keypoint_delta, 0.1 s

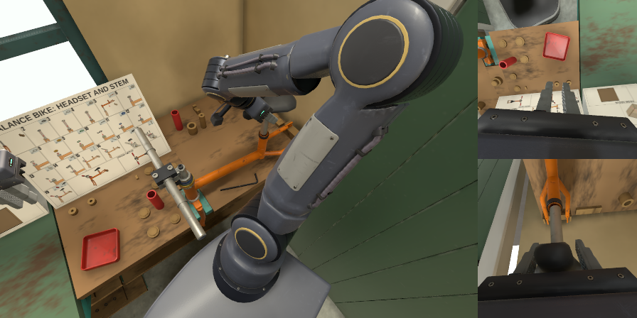R 78 477 475, 51 78 35, -57 0 82, 60. L -435 431 185, 0 100 0, -92 0 -40, 15. Base. Camera 1512, 0 84 55, 100 0 0

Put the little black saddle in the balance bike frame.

R500505500492499512509499487 L500500500 B500500500
